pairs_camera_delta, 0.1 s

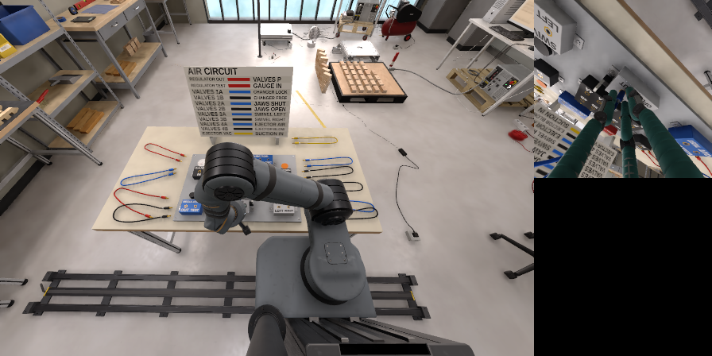R -120 134 813, 6 6 100, -13 99 -5, 24. Base. Head 0 57. Camera 816, 0 -54 -84

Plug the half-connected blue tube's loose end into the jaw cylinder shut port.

position x=+0 y=+0 z=-1 rotation rx=-0.1 ry=+0.0 rz=+0.0 grip=+1 | base forward=+0 left=+0 turn_left=+0.0
